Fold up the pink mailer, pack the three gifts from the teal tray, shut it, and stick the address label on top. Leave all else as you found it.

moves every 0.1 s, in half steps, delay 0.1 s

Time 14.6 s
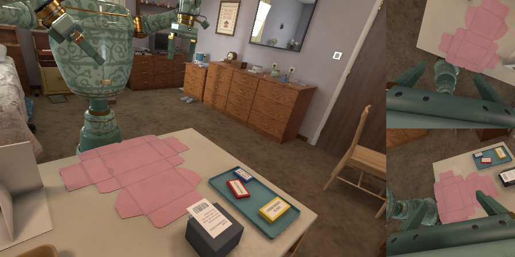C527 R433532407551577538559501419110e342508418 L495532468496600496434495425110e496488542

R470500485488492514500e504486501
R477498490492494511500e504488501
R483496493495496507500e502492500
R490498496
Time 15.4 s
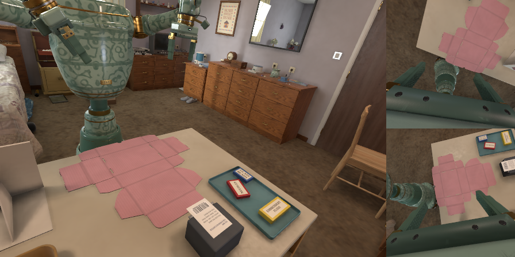C527 R426532403539587532564500423110e343505419 L495532468496600496434495425110e496488542

hold
R498500500
R500504500 L500504500
R500512500e502510498 L500512500e500506500
R500520500e501518496 L500520500e502514500
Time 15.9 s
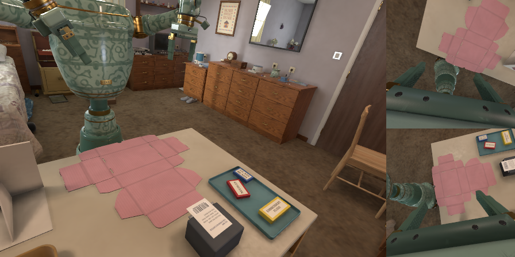C527 R426533403538587532564500423110e343505419 L495533468496600496434495425110e496488542

R500528500e499526496 L500526502e504522501
R500534500500500500500e499534494 L500534500e506528499
R500542502e497538493 L500542500e506534499
R500546502e497542491 L500546502e508540499
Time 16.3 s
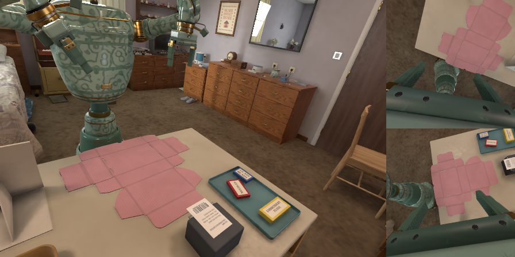C527 R426540403538587532564500423110e343511418 L495540468496600497433495426110e497493542

R500546500e497546491 L500546502e510542500
R498540500502500500500e497542491 L500540500e509538497
R498542502e497544491 L500540500502500500500e509538497
R500536502e499540492 L500536502e509536497
